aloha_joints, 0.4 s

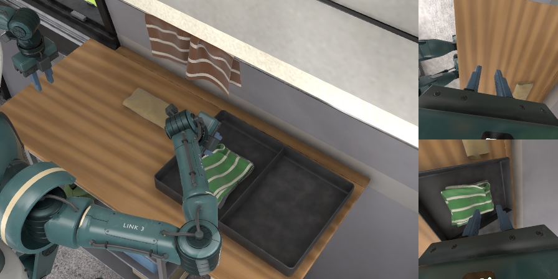R joints 86 70 -86 119 63 -70 -36, 501 -302 149, 54 -1 -84, 84 -1 54, 35. L joints 114 51 -110 120 102 -81 -30, 388 198 158, 1 0 -100, 100 -9 1, 30. Torso joints 381. Base. Camera -234 -845 1290, 50 38 -78, 60 -80 0
[1.994, 0.898, -1.928, 2.094, 1.779, -1.422, -0.524, 0.28, 1.500, 1.220, -1.499, 2.072, 1.097, -1.223, -0.635, 0.32, 0.381, 0.000, 0.000, 0.000]

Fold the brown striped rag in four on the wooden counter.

[1.994, 0.898, -1.927, 2.095, 1.779, -1.422, -0.524, 0.28, 1.497, 1.128, -1.494, 2.033, 1.075, -1.252, -0.588, 0.32, 0.381, -0.012, -0.021, 0.000]
